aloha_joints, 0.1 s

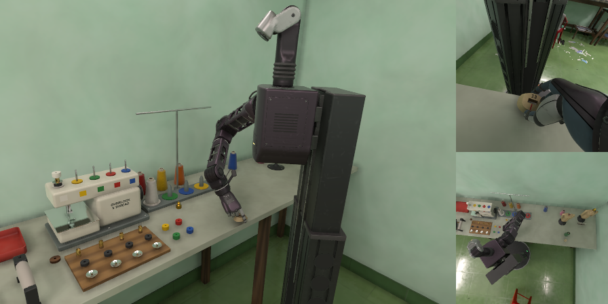R joints 47 53 -109 118 73 -61 -43, 151 -178 27, -26 -43 -86, -50 82 -26, 13, tips 13 35 103, 18 85 105, 6 37 52, -8 36 47, -18 35 43. Torso joints 762. Base. Camera 189 867 625, 2 -95 -30, -100 -3 5
[0.825, 0.922, -1.898, 2.055, 1.273, -1.069, -0.754, 0.17, 0.013, 0.035, 0.103, 0.018, 0.085, 0.105, 0.006, 0.037, 0.052, -0.008, 0.036, 0.047, -0.018, 0.035, 0.043, 0.762, 0.000, 0.000, 0.000]

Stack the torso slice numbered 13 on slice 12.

[0.855, 1.002, -1.892, 2.053, 1.329, -1.078, -0.856, 0.00, 0.014, 0.042, 0.101, 0.018, 0.079, 0.106, 0.005, 0.037, 0.052, -0.008, 0.037, 0.047, -0.018, 0.034, 0.044, 0.762, 0.000, 0.000, 0.000]
